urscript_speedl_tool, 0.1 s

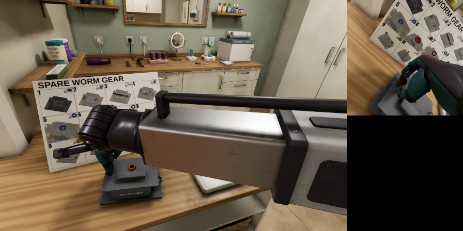R -178 387 367, 1 100 0, -36 1 93, 38, tips 15 21 122, 24 74 123, 6 73 123, -8 29 72, -17 30 64. Base. Camera 1297, 2 50 87, 100 -4 0

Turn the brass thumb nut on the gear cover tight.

speedl(in_tool([0.004, 0.001, 0.000, -0.03, -0.03, -2.02]), a=5)
rq_move(152)
set_thumb([0.000, 0.000, 0.000])
set_index([0.000, 0.000, 0.000])
set_middle([0.000, 0.000, 0.000])
set_ring([0.002, 0.002, 0.010])
set_little([-0.001, 0.005, 0.010])
set_base([0.000, 0.000, 0.00])
